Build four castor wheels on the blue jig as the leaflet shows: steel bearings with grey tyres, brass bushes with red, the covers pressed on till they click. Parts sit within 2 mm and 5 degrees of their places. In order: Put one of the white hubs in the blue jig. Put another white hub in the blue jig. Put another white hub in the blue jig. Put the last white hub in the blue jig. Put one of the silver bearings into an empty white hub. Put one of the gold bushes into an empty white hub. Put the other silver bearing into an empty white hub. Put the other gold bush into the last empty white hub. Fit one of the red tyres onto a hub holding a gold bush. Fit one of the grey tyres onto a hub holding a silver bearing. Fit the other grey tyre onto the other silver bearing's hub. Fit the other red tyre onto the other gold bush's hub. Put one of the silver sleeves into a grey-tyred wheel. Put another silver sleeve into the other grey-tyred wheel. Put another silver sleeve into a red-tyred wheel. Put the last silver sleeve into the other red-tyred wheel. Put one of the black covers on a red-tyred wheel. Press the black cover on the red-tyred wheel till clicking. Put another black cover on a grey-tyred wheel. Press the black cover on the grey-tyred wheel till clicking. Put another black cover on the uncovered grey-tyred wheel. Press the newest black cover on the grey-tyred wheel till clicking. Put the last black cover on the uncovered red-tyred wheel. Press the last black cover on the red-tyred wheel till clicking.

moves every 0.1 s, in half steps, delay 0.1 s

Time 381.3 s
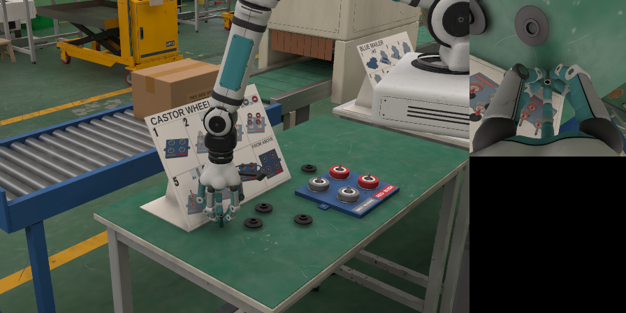C522 R492667566500600500410500456021t500481647i518494647m511515647r489515647l482494647e529509560

Rt500505500i495502500m497495500r503496500l505502500
Rt500505500i495502500m496495500r503496500l505502500
Rt500505500i495502500m496495500r504496500l505502500
Rt500500499i495502500m499499499r504495500l506502500
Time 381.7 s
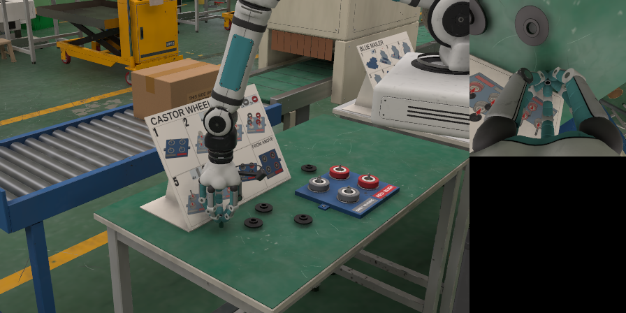C522 R492667566500600500410500456010t500487647i513496647m508510648r492511647l487496647e529509560

Rt500503499i496501498m497495497r503497498l504501498
Rt500506496i492502494m494491493r505493494l509502494
Rt500510495i487504491m491488491r507490491l512504491
Rt500510494l513504491
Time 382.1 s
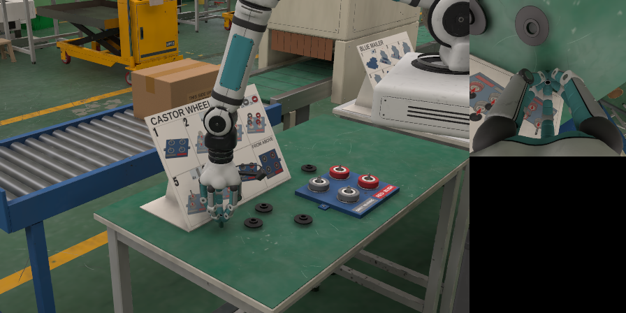C522 R492667566500600500410500456008t500488647i511496647m507509648r493509647l489496648e529509560

R503484500
R503462500l512503493
R511440509t500509495
R526424522
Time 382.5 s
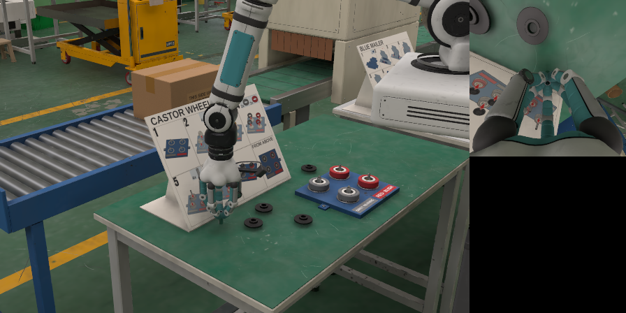C522 R492663566500600500410500456007t500488646i511496647m507509647r493509646l489497647e531506560

R545430537
R565454553
R576476562
R582490565
